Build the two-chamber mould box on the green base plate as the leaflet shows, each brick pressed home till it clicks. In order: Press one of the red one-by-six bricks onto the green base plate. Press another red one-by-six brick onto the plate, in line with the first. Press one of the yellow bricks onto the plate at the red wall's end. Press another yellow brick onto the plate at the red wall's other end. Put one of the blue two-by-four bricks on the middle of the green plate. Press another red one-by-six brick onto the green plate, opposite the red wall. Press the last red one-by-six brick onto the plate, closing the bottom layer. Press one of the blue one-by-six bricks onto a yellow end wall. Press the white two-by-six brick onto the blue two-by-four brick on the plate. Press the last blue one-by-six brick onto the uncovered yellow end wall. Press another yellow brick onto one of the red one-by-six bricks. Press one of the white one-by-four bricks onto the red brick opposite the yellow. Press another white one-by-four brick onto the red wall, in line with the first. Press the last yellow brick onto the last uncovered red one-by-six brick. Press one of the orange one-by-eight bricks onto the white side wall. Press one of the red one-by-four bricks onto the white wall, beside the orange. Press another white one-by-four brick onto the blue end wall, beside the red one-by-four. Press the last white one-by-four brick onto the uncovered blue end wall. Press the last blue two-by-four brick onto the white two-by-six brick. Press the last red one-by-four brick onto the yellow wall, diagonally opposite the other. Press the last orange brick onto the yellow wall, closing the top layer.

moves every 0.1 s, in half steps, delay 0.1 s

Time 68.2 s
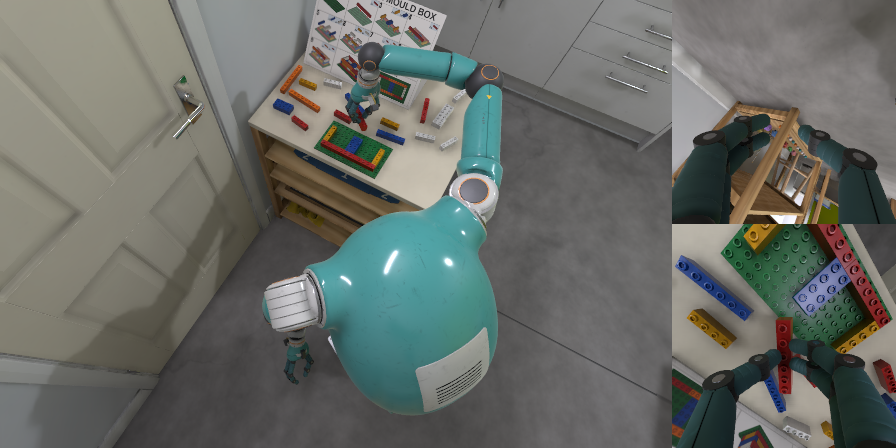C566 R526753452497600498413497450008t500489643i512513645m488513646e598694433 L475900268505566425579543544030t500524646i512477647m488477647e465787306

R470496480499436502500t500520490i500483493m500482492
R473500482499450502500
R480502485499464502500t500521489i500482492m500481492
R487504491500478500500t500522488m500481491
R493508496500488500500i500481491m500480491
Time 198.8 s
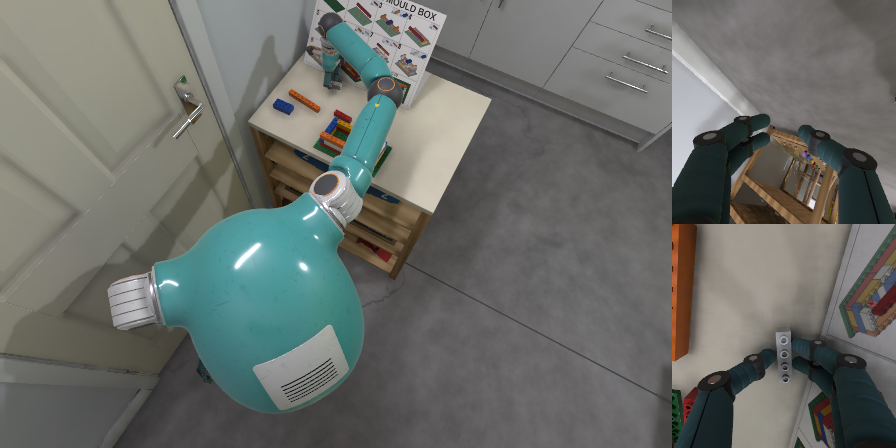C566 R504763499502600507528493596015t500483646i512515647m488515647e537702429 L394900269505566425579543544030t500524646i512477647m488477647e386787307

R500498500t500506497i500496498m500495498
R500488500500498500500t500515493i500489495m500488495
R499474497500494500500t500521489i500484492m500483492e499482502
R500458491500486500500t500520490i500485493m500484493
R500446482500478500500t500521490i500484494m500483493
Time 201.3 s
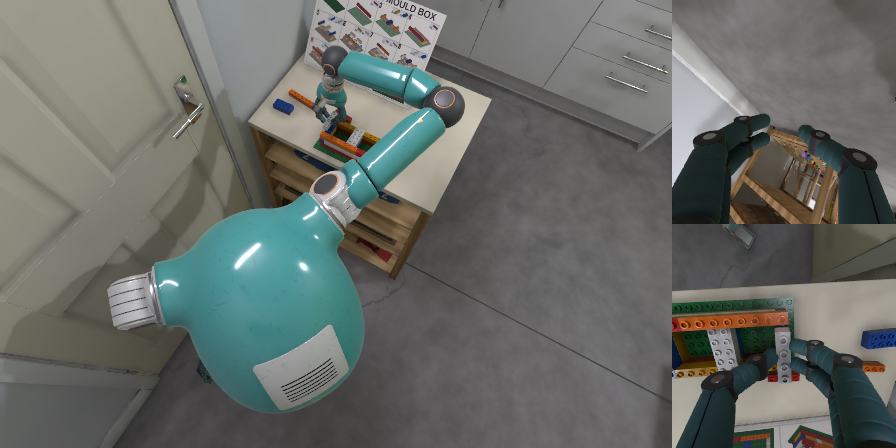C566 R502745444495600503413494550010t500486644i512513646m488513646e566680401 L394900269505566425579543544030t500524646i512477647m488477647e387787307

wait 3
R501502503
R501506503499498502500
R501514503
R500518500
R498518499
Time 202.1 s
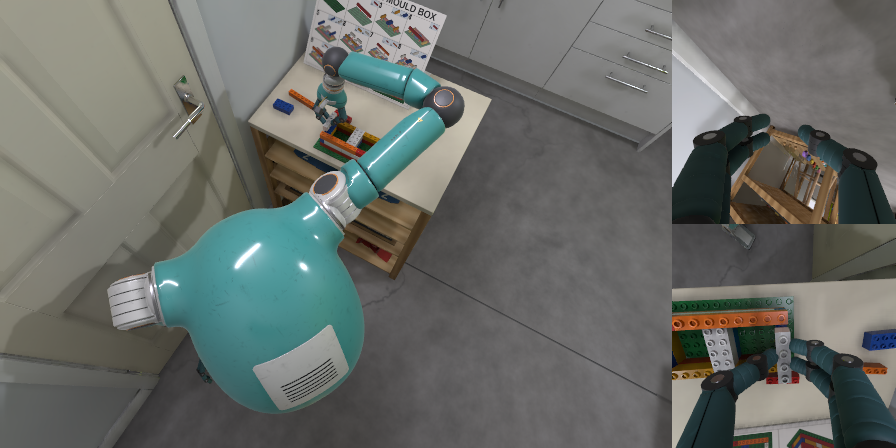C566 R502748444494600503413494549010t500486644i512513646m488513646e566680401 L394900269505566425579543544030t500524646i512477647m488477647e387787307

R496518498
R499514497
R501510498
R500508500
R500510500
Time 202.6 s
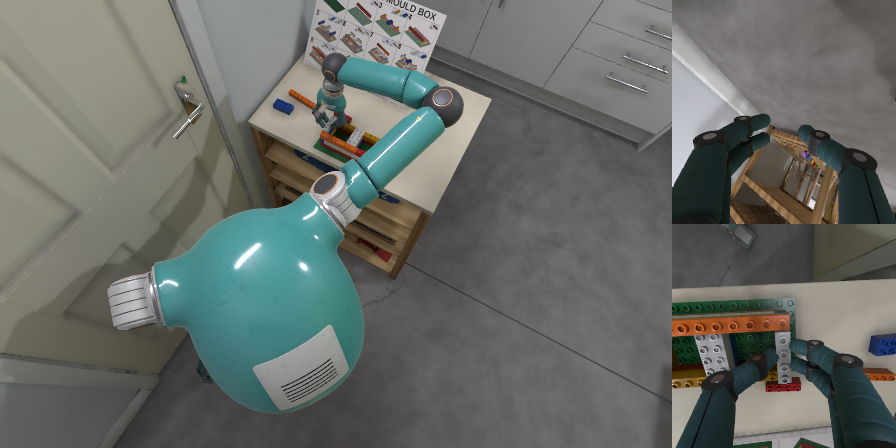C566 R502751444494600503413493549010t500486644i512513646m488513646e566681402 L394900269505566425579543544030t500524646i512477647m488477647e387787307

R500512500t500521490
R500514500
R500518500
R500518500
R500520500t500522489m500482492
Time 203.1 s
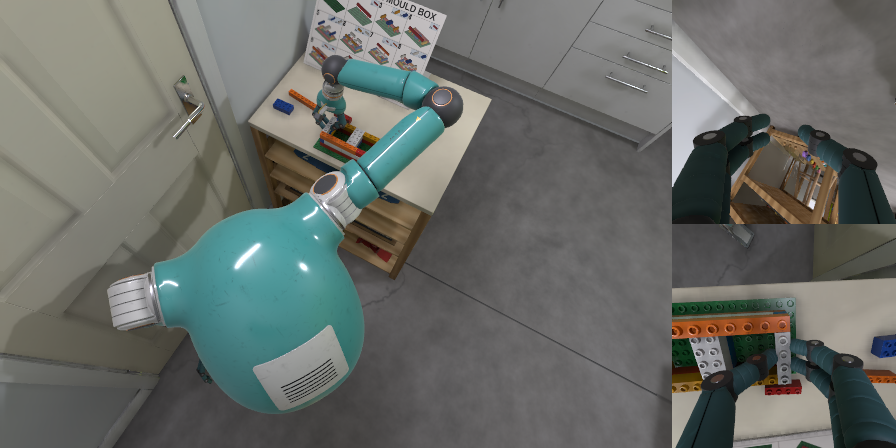C566 R501753444494600504413493549009t500486644i512512645m488512646e566681402 L394900269505567426579543544030t500524646i512477647m488477647e387787307

R500524500
R500524500t500524487i500482492m500481491
Rt500525487i500481492m500480491
Rt500526486i500480491m500479491
Rt500528484i500478490m500478489
R500522500t500522489i500483493m500483493
R500512500t500508497i500494498m500494498
R500504500t500499500i500501500m500501500
R500502500498500499500t500498500i500502500m500502500
R500500500t500497500i500503500m500503500
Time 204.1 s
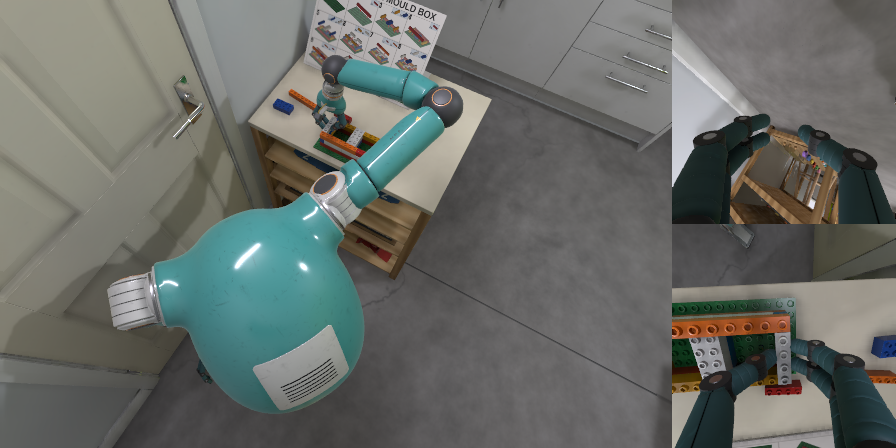C566 R501753444494600503413493549013t500484644i512514645m488514646e566681402 L394900269505566425579543544030t500524646i512477647m488477647e387787307

R500488500t500497500
R497474501500498500500t500496500i500504500m500504500
R488464510500488500500t500488501i500512501m500513501
R475466519500476500500i500512501
R459482531499460497500t500491501i500510501m500510501
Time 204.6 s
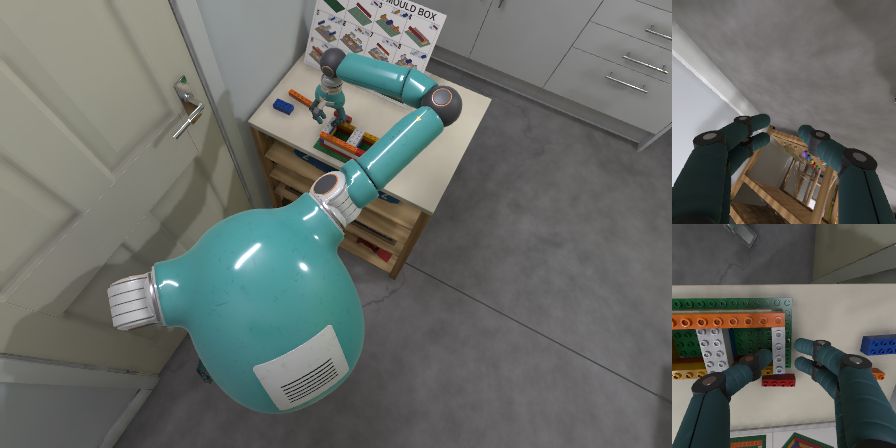C566 R499746446494600502409494541033t500474645i512524646m488524646e565682405 L394900269505566425579543544030t500524646i512477647m488477647e387787307

R447498542499444497500m500505500e454536564
R441508544499434497500e447536565
R442510542502430496500e443532558
R445512541502428496500
R447510542503426499500
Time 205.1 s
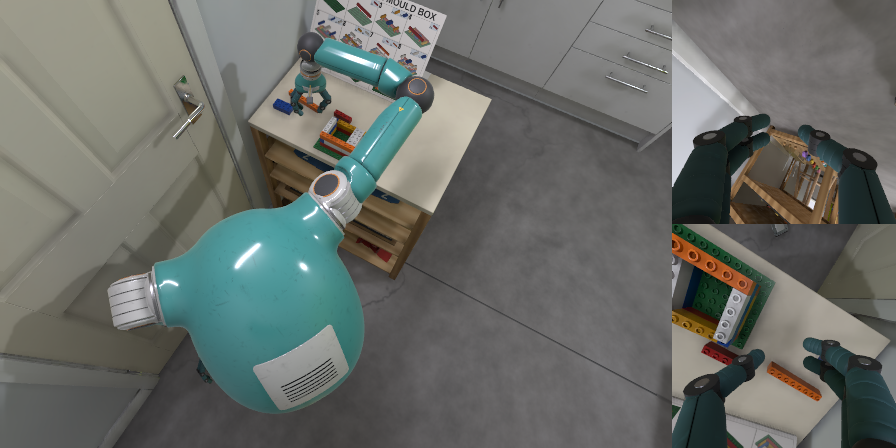C566 R486747456497600499401496489042t500470645i512529647m488529646e553690418 L394900269505566425579543544030t500524646i512477647m488477647e386787307

R448510541503426499500
R448512541504426497500
R445512541504430497500
R446512540503434499500
R452516536503446499500e446512522
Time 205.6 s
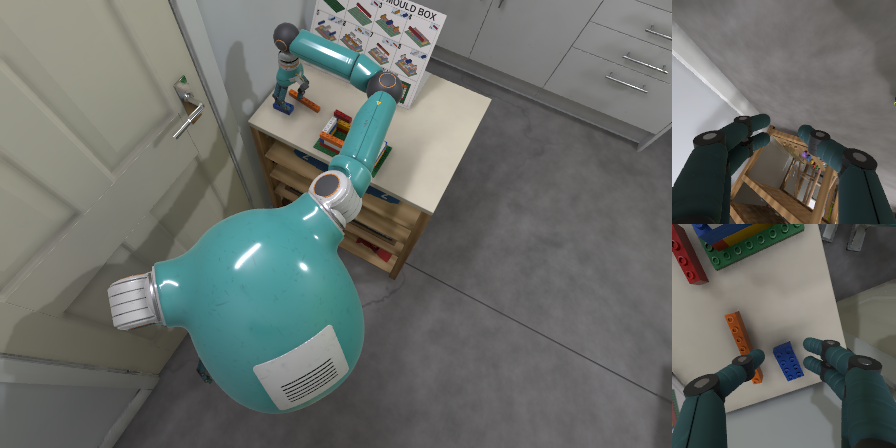C566 R471750468499600499429498429042t500470645i512529647m488529646e536698430 L394900269505566425579543544030t500524646i512477647m488477647e386787307

R462520530503460499500
R475522519503474499500
R488522510502484501500
R495518504
R499512502
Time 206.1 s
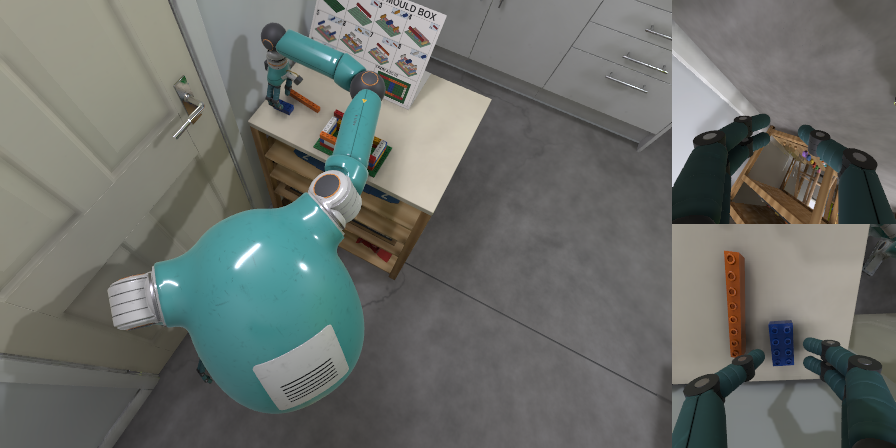C566 R464756474500600500453500412042t500470645i512529647m488529646e526701434 L394900269505566425579543544030t500524646i512477647m488477647e386787307

R500506500
R500502500
R500502500
hold
hold
